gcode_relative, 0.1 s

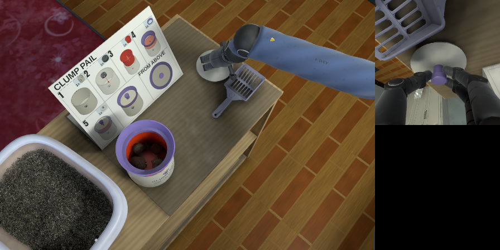R 943 -600 55, 44 -17 -88, 38 92 2, 24, tips 0 -23 176, 15 20 177, -15 25 178. Base. Camera 444 -28 1173, 30 -26 -92, -65 -76 0

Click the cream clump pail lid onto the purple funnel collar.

G91 G1 X-0.2 Y0.2 Z0.3 A0.0 B0.0 C0.0 S8.2
